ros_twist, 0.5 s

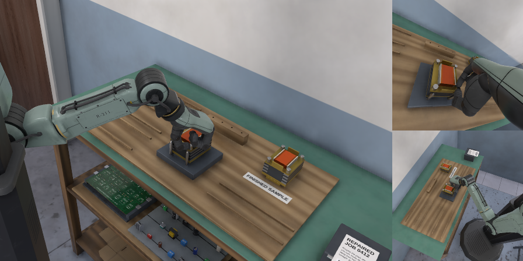R 152 -491 88, 0 0 -100, 22 -98 0, 0, tips 21 43 128, 25 69 131, 8 53 78, -13 50 70. Base. Camera -633 -324 744, 79 -18 -59, -16 -98 9

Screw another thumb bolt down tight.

twist: {linear: {x: 0.000, y: 0.001, z: 0.000}, angular: {x: 0.00, y: 0.00, z: -0.26}}
gripper: {position: 0.000}
thumb: {thumb_x: 0.003, thumb_y: 0.008, thumb_z: -0.004}
index: {index_x: 0.002, index_y: -0.006, index_z: -0.005}
middle: {middle_x: 0.000, middle_y: 0.001, middle_z: -0.002}
ring: {ring_x: 0.000, ring_y: 0.003, ring_z: -0.003}
cmd_vel: {linear: {x: 0.000, y: 0.000}, angular: {z: 0.000}}
